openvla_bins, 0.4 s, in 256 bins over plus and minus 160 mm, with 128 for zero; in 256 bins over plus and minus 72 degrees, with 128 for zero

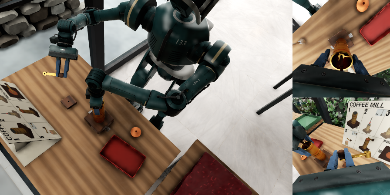R -375 -101 866, -12 99 5, -98 -12 -14, 20. L -219 35 891, -17 50 85, 0 86 -50, 69. Base. Camera 1754, 17 -50 -85

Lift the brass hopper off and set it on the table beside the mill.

128 128 128 128 128 128 0 128 128 128 128 128 128 72 128 128 128
